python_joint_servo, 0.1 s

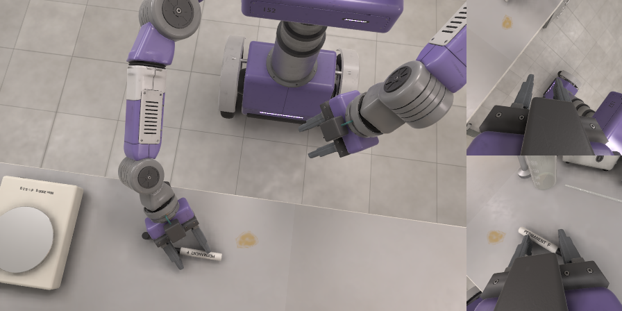R joints 27 81 35 37 -8 35 -70, 744 -215 19, 60 47 -64, 62 -79 0, 56. L joints -3 39 16 92 -8 46 -39, 506 -8 189, 6 -43 -90, -87 -47 17, 42. Torso joints 205. Camera 732 -129 850, -26 -3 -97, -14 99 0
right.servo_j([0.476, 1.416, 0.603, 0.648, -0.134, 0.614, -1.220])
right.gripper.move(0.056)
left.servo_j([-0.051, 0.676, 0.286, 1.601, -0.146, 0.810, -0.683])
left.gripper.move(0.042)
torso.move(0.205)

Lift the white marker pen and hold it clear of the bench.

right.servo_j([0.476, 1.416, 0.603, 0.646, -0.134, 0.615, -1.220])
right.gripper.move(0.023)
left.servo_j([-0.051, 0.677, 0.286, 1.600, -0.146, 0.810, -0.683])
